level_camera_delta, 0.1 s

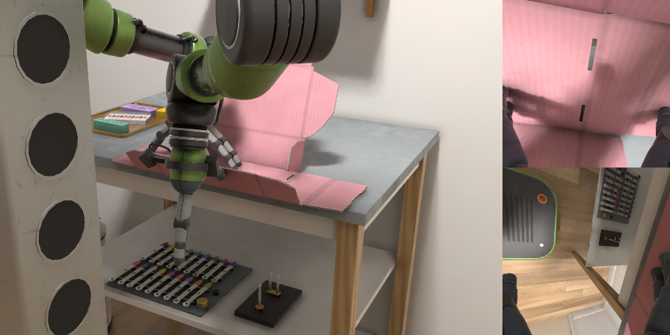R -80 412 904, 9 92 37, 22 -38 90, 126, tips 0 -102 128, 12 99 131, -12 95 134. L -118 413 1176, 4 100 7, -90 0 43, 126, tips 0 103 126, 12 -103 128, -12 -102 129. Base. Camera 1170, 1 34 94, 100 -2 0

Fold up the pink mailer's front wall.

R520479535490500502500t500499499i500505496m500512490 L497510499500500503500t500500500i500503502m500500500 B500500500
